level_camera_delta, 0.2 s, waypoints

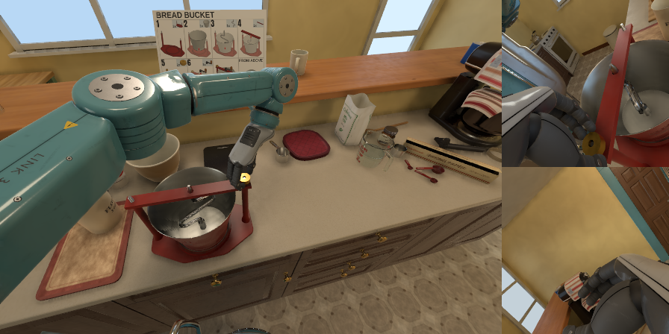R 483 60 355, 8 14 99, 100 0 -8, 40, tips 15 19 124, 21 74 125, 4 74 125. L -16 373 330, 0 100 1, 53 -1 85, 31, tips 16 -24 124, 24 -69 125, 7 -70 125. Base. Head 5 46. Camera 590, 0 72 70, 100 0 0

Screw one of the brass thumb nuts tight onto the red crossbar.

R499500500t500501500i500500500m500500500 L499500500500446500501t499501500i499499500m500499500
